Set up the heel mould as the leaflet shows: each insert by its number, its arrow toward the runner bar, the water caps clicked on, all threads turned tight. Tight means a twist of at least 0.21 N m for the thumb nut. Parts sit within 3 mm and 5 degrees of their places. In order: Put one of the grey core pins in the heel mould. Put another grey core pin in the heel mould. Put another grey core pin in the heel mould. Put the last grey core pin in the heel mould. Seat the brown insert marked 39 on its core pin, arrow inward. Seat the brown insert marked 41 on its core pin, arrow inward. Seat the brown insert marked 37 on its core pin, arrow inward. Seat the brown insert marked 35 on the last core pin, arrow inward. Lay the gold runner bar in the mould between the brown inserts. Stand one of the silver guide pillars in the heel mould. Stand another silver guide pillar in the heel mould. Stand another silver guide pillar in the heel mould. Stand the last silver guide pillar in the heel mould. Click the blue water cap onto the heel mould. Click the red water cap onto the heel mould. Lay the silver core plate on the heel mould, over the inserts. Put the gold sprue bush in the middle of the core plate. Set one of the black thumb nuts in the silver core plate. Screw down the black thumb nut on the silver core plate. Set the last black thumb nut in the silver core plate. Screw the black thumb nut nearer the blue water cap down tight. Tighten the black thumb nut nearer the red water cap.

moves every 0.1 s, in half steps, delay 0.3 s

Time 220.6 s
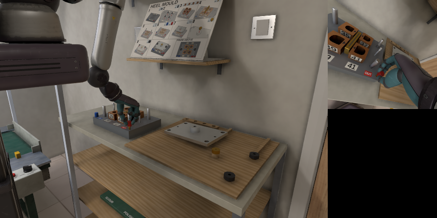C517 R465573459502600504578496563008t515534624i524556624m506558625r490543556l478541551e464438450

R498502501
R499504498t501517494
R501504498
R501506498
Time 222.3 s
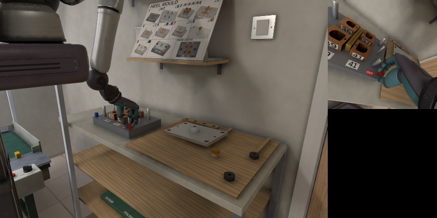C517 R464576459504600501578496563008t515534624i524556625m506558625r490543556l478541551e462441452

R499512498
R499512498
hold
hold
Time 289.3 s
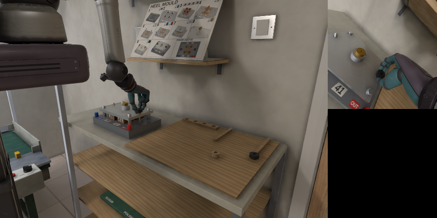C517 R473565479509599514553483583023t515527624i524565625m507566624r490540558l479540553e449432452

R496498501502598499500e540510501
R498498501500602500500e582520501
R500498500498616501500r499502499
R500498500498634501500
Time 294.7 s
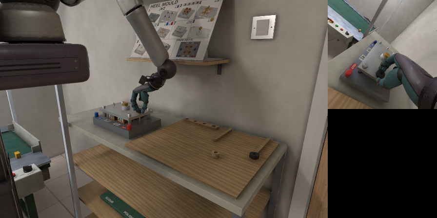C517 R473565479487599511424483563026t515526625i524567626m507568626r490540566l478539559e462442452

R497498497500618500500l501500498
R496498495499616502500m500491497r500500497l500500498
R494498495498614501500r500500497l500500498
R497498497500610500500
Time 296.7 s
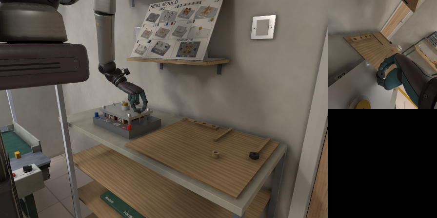C517 R473565480516598492586482452023t513527624i524564625m506566625r489543556l478542551e451441455

hold
hold
Rt502513496i499493498m500493497
R499498496500496500500t500502500i500499500m500499500
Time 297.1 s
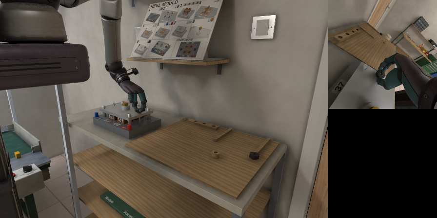C517 R473565480513599489574483435023t515528624i524565626m506566625r489543556l478542551e455445456

R499498496499494498500t500498500i500502500m500502500
R499498496499486498500t500496500i500503500m500504500
R498498494500464500500t500493500i500508500m500507500r500499501l500499501
R498498494500434500500t500493500i499509499m500507500r500499502
R500498494502396499500t500496500i499506499m500503500r500498506l501498505
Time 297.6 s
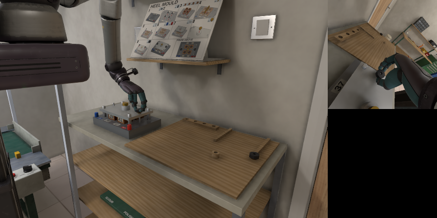C517 R473565480513598489575483436027t515526624i525567626m506568626r489543556l478542551e454444456

R500498494501372498500i499501500r500499504l501499503
R498498492500370500500i500499500r500498507l501498506e424446491
R493498492500382500500r500499505e399458497
R495498491498394501500l501499504e389476500
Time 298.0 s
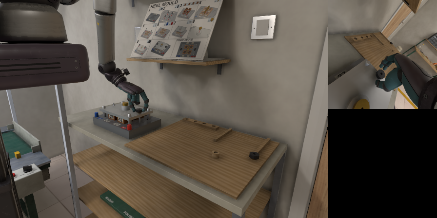C517 R473565480517598495593482469040t515520624i524575625m507575626r490541559l478540554e451440455

R497498489498404501500r500500502e425488501
R500498487498408501500
R501498489498410501500
R502500491501408502500
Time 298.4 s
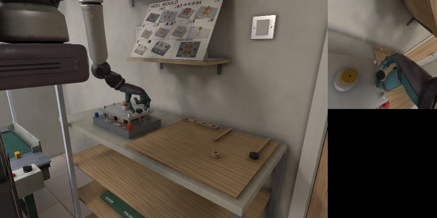C517 R473565480517598507593482533039t515519624i524574625m507574626r490540565l479539559e437433454

R498500494501402502500
R499500496501396502500
R501498496501392502500
R501498496503390503500e613504466
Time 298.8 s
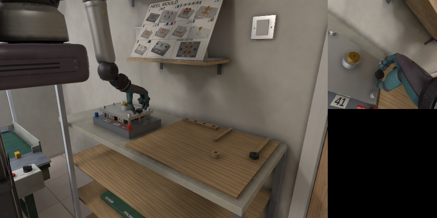C517 R473565479512598512565483574039t515519624i524574625m507574626r490540566l479539559e439432453

R503498495503388503500
R505498496502384501500e548524492
R508498498502376501500e510538514
R505498496501372502500e493550525
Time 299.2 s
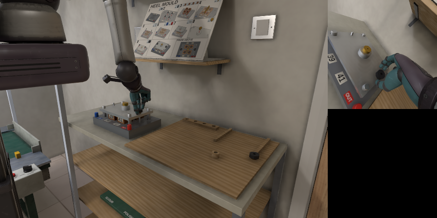C517 R473565480503599517512483598039t515519624i524574625m507574626r490540566l479539559e457432450

R505498494499378502500
R506500492496396501500
R506500492496432501500
hold
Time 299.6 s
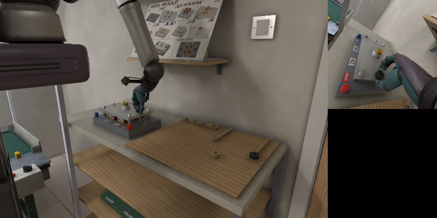C517 R473565480492598516448482584039t515519624i524574625m507574626r490540566l479539559e462437450

hold
hold
hold
Rt500502500i500498500m500497500
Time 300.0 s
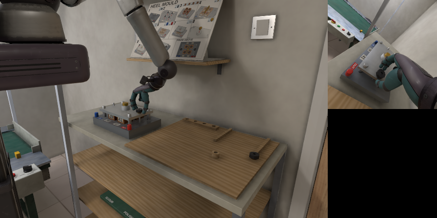C517 R473565479486599510421483559039t515519624i524574625m507574626r490540566l479539559e462443452

R499498498502502499500t500505500i500495500m500494500
hold
R499498498502504499500t500504500i500495500m500494500
R499498498500506500500t500504500i500495500m500494500
R499498498500512500500t500504500m500499499
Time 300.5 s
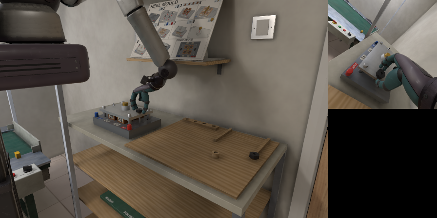C517 R473565479486599510421483559035t515521624i524572625m507571626r490540566l479539559e462443452

R499498496500536500500t500504500i500495500m500500499
R499498496502564499500t500504499i500498499m500495498e501472489
R497498497502594499500t501512497i499495498m499490497r500501498l500501498
R497498497502612499500t502516496i498494498m499489497r500500497l501500497e522452468
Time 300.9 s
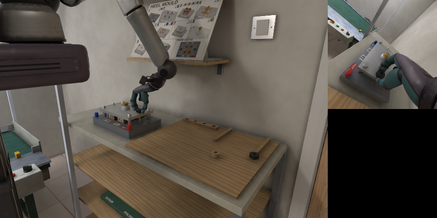C517 R473565479486599511423483561026t515525624i524567625m507567626r490540566l479539559e462442452

R496498495500618500500m499491497e526452467
R496498495498618501500t501518495i499494499r500500497l501500497
R494498495498614501500t501521494i499492498m500491497r500500497
R494498495500612500500t501523492i499491497m500490496l500500498
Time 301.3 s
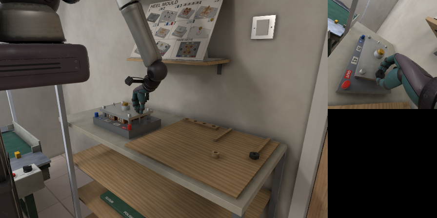C517 R473565480492598516456482588024t516526624i524565625m506565625r490541564l479539558e463437450

R496498495500608500500m500489496r500501497l500500498
R497498497499606498500l500500498
R497498497499604498500r500501497l500501498
R497498497499600498500
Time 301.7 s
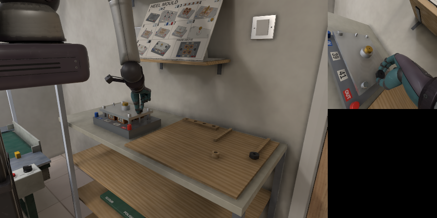C517 R473565480503599517518483597023t515526624i524564625m506565625r490540561l479539555e460432449

R498498499501596498500
R498498499502596499500t502520494m499489496r500501498l500501499e425502508
R496498501502598499500t501515496i499494499m499492497e492504502
R496498501500600500500t501517496m499491497l500501499e565516499
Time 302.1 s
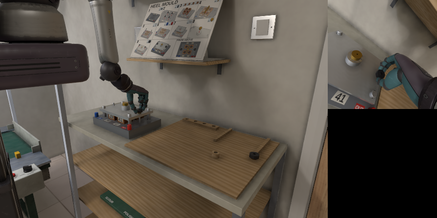C517 R473565480512599512568483572023t515527624i524565625m507565626r490541558l479540552e443432453

R498498501500606500500t502520494i498492498m500490496r500501499l500501499e590526500
R500498500498624501500t503523493i498491497m500489496
R500498500499634502500
R498498499497630503500
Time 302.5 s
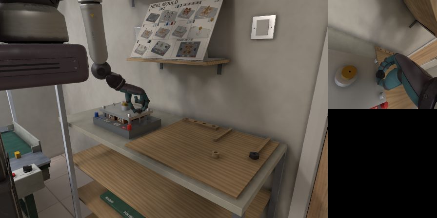C517 R473565480517598506595482527023t514526624i524564625m506565626r490542556l478541551e438433454

R498498499499608502500
R498498499499570502500
R497498497t503521493
Rt502515496i499494498m500491497
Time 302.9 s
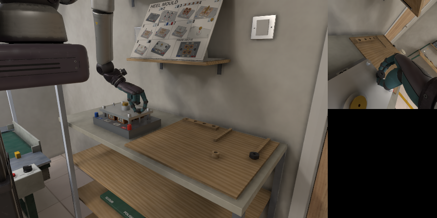C517 R473565480517598494590482461023t514527624i523564625m506565626r490543556l478542550e451440455

R497498497500504500500t501517495i499492498m500490496
Rt501519494i499491497m500489496
Rt500521493i498489497m499488495
Rt500519494i498490497m499489496
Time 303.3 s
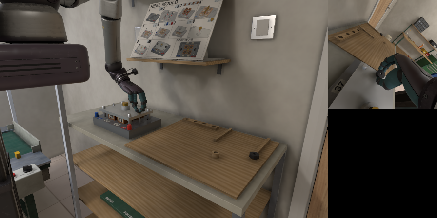C517 R473565480513598489574483435023t516527624i524565625m506566626r490543556l478542550e455445456

Rt500509498i499496499m500495498
R499498496500496500500t500499500i500501500m501500500
R499498496500494500500t500497500i500503500m501503500
R499498496500492500500t500495500i500504500m500504500
R499498496500472500500t499492500i500507500m499508499r500498502l500499501
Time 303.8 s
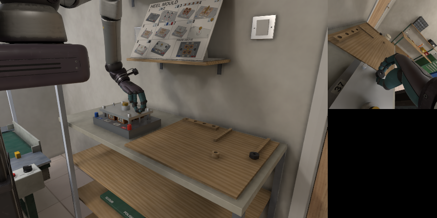C517 R473565480513598488574483435023t516527624i524566625m506566626r490543556l478542550e455445456

R501498496500444500500t499495500i500507500r500498506l501498505
R500498494502406499500i500504500m500504499r500500505l500498504
R500498494501376498500t499500500r500499504l501499506e443440492
R498498492502370499500i500499500m500499500r500500502e429442492
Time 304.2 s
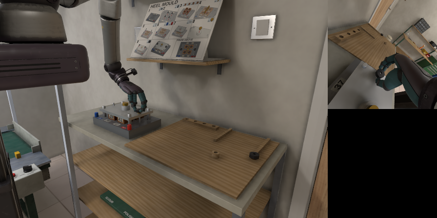C517 R472565480513598489577483439033t516522624i524571625m507571626r490542556l478542551e454444456

R495498491500378500500r500500502l501500504e403452496
R495498491498392501500r500500502l500500502e391470499
R497498490498402501500r500500502e411486502
R499498490498406501500r500500502l500500501
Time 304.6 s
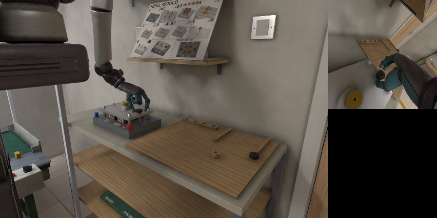C517 R473565480518598499598482491040t515520624i524575625m507575625r490541562l479539557e447436454

R501498489498410501500r500500502
R501500489499410502500
R500500492501404502500r500499501
R501498496502398501500
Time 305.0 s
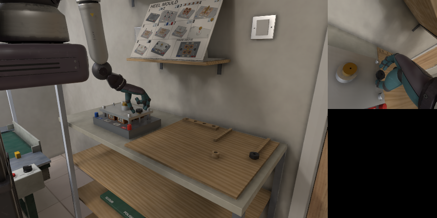C517 R473565480516598508586482547039t515520624i524574625m506574625r490541564l478539559e433432454

R501498496502394501500
R501498496503390503500
R501498496501388504500e604506465
R505498496502384501500e562516484
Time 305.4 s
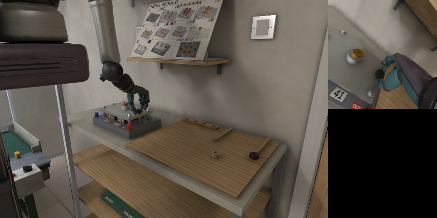C517 R473565479510599514551483584039t515520624i524574625m506574625r490540566l479539559e447432453

R507498496502378501500e514534511
R505498496501372502500e495550525
R505500494498376501500
R505500494496388501500
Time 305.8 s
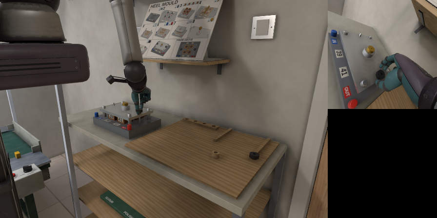C517 R473565480499598517493483598039t515520624i524574625m506574625r490540566l479539559e463433448

R506500492498422501500
R505498494499456502500
hold
hold
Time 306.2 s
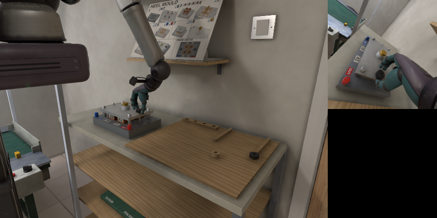C517 R473565480489599513433483572039t515520624i524574625m506574625r490540566l479539559e462440452

hold
hold
Rt500504500i500495500m500495500
R499498498500502500500
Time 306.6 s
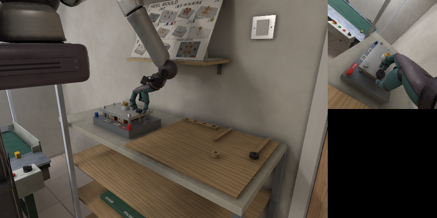C517 R473565479486598510421483558039t515520624i524574625m506574625r490540566l479539559e462443453

R499498498500504500500t500504500i500495500
Rt500504500i500495500m500495500
R499498498502506499500i500495500
R499498498502512499500t500504500i500495500m500498500
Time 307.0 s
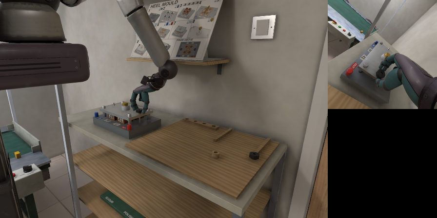C517 R473565479486598510421483559032t515523624i524570625m506570625r490540566l479539559e462443453

R499498496502536499500t500501500i499500500m500501500
R497498497500566500500t500507499i499496499m500496499r500500499l500500499e497472490
R497498497500594500500t501515496i498492498m500491497r500500497l500500497
R497498497500614500500t502515496l501500497e525448465
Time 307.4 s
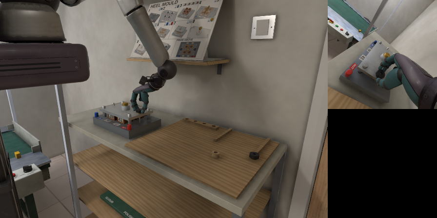C517 R473565479486598511424482562026t515526624i525566626m506568626r490540566l479539559e462443452

R494498495500622500500t502516495i499491497m500491497r500500497e525452465
R494498495500620500500t502518495r500500497l501501498
R494498495498616501500t501522494i499490497m499491497l500500498
R494498495498612499500t502524492i498490497m499490496r500500497l500500498
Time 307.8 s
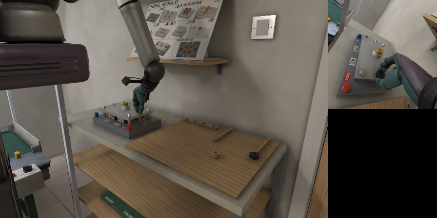C517 R473565480493598517464482592024t515526624i524564625m507565625r490540563l479539557e463437450

R494498495499610498500r500500497l500500498
R497498497499608498500l500501498
R497498497501604498500t503523493r500501498l500501498
R497498497501600498500
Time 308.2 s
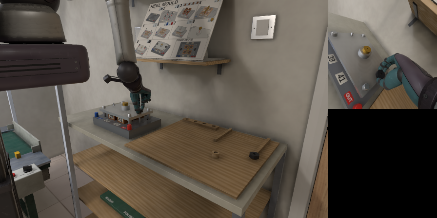C517 R473565480504599516527483595023t514527624i524564625m506565625r491540560l479540554e460432449

R498498499501598498500
R498498501502596499500i498489497r499501499l500501499e440502508
R496498501502598499500t502516496i498492498m500493498e509506503
R498498501501600502500t502517495m500492497r499501499l500501499e573516499
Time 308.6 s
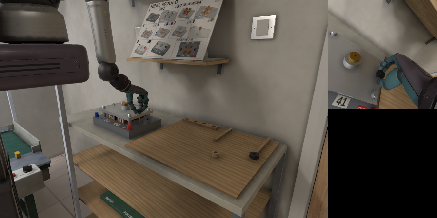C517 R473565480513598512574482565023t515527624i524564625m506566625r491541558l479541552e442432453

R500498500498610501500t503521494i498491497m500490496r500501499e590530502
R500500500499628502500t504523493i499489497m499489496
R500500500499636502500r500502499
R498500501499628502500
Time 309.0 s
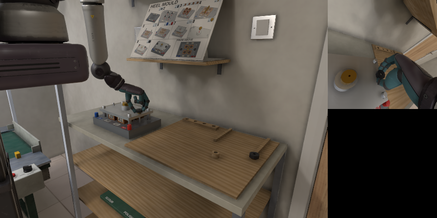C517 R473565480518598505597482518023t514527624i524564625m506566625r490542557l478542551e439433454

R498498499497600503500
R498498499497562503500
R497498497498530501500
hold
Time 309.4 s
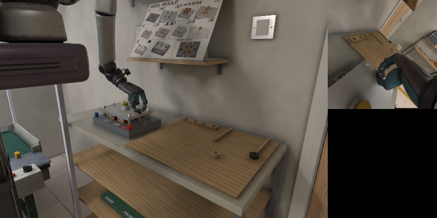C517 R473565480516598492585483450023t514527624i525564626m506566625r490543556l478542551e451441455

hold
hold
Rt502518495i498490497m500491497
R499498496500496500500t500507499i499496499m500496499
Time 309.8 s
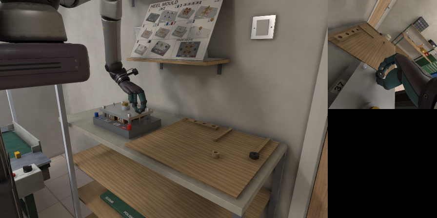C517 R473565480513598488574482435023t516528624i525565626m506566626r490543556l478542551e455445456

R499498496500494500500t500499500i500501500m500501500
R499500496500488500500t500497500i500503500m500503500
R499500496500464500500t500495500i500504500m500505500
R501498496500434500500t499492499i499509499m500508499r500499502l500500502
R500498494502396499500t499494500m500506499r500498506l501498505
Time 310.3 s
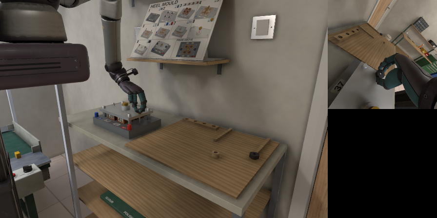C517 R473565480513598488575482436025t516527625i525566626m506567626r490543556l478542551e455445456

R500496494502372499500t499497500i499504500m500503500r500498504l500499503e441440491
R498498492500372500500r500498507l501498505e422444492
R495498491500382500500m500499500l500499504e399458497
R495498491500394500500i500499500r500499505e392478501
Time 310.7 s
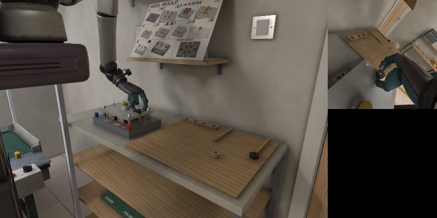C517 R473565480516598493590482461039t516520624i524574625m506574625r490542558l478541553e451440455

R497496490498402501500t500501500e427490501
R498498488498408501500r500500501l501500501e487496500
R501498489498410501500
R502500491501408502500
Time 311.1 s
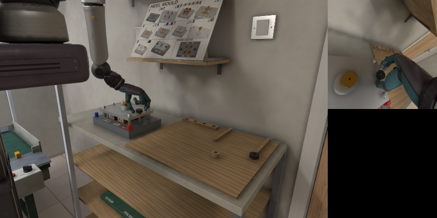C517 R473565480517598506595482527040t515519624i524574626m506574625r490540565l478539558e438433454

R500500494501402502500
R501500496502398501500
R501498496502392501500
R501498496503390503500
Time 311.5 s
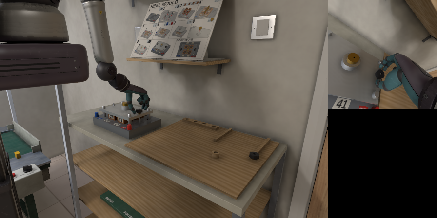C517 R473565479513598511569483570039t515520624i524574626m506574625r490540566l479539559e439432454

R503496495503388503500e597506467
R507498496502384501500e546522493
R507498496501374502500e507538515
R505500496498372501500e491552526
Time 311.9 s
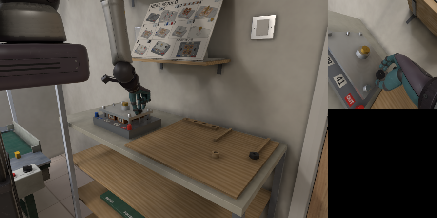C517 R473565480504599517519483597039t515520624i524574626m506574625r490540566l479539559e457433450

R505500494498378501500
R504500493496398501500
R506498492499432502500
hold
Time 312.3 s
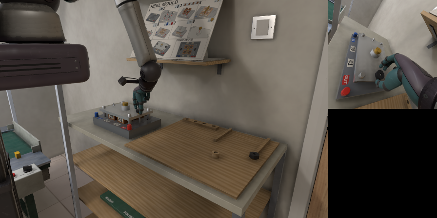C517 R473565480493598517455482588039t515520624i524574626m506574625r490540566l479539559e462437450

hold
R499498498500496500500
hold
Rt500502500i500496500m500498500
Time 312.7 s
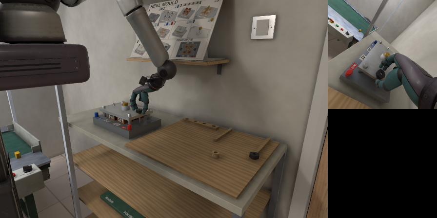C517 R473565479486598511422483560039t515520624i524574626m506574625r490540566l479539559e462443452

Rt500505500i500494500m500495500
R499498498500502500500i500494500
R499498498500504500500t500504500i500493500m500495500
Rt500504500i500493500m500495500
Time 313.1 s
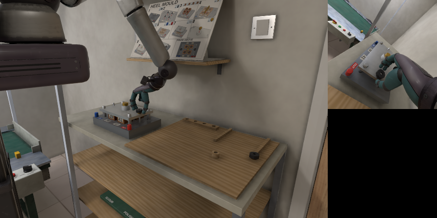C517 R473565479486599510421483558038t515520624i524573626m506574625r490540566l479539559e462443453

R499498498500506500500t499504500i500493499m500495500
R501498496500508500500t499501500i499499499m501500500
R501500496502528499500t500507498i499495498m500498498
R499500496502556499500t501515495i498491497m500494497r500500497l500500498
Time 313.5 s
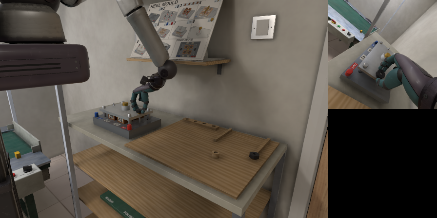C517 R473565479486599510421483559027t516525624i524566626m506568625r490540566l479539559e462443453

R497498497502586499500t503522493i498486496m499489496e497466489
R497498497502610499500r500500497l500500497e517452472
R497496497500620500500r500500497e527450465
R496498495500620500500r500500497l501500498
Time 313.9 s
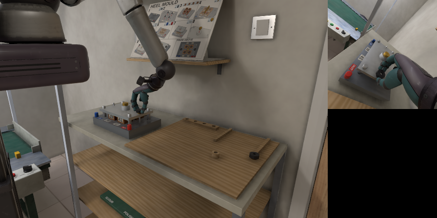C517 R473566479488598512430483569024t515527624i524565625m506567625r490540565l479539559e462441452

R496498495499616502500t501522493m500492497r500500497l501501498
R496498495498614501500
R497498497500612500500r500501497l500500498
R497498497499610498500
